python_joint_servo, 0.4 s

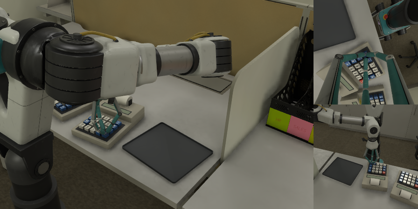R joints 80 17 -109 127 67 -79 -13, 345 73 61, 0 0 -100, -60 80 0, 8, tips 0 -10 199, 7 4 200, -11 6 200. Torso joints 378. Camera -344 -671 821, 67 50 -55, 61 -79 1
arm.servo_j([1.396, 0.290, -1.906, 2.209, 1.174, -1.379, -0.229])
arm.gripper.move(0.008)
arm.move_thumb(0.000, -0.010, 0.199)
arm.move_index(0.007, 0.004, 0.200)
arm.move_middle(-0.011, 0.006, 0.200)
torso.move(0.378)

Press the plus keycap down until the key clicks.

arm.servo_j([1.377, 0.287, -1.923, 2.189, 1.149, -1.366, -0.237])
arm.gripper.move(0.000)
arm.move_thumb(0.000, -0.002, 0.199)
arm.move_index(0.002, 0.001, 0.200)
arm.move_middle(-0.003, 0.001, 0.200)
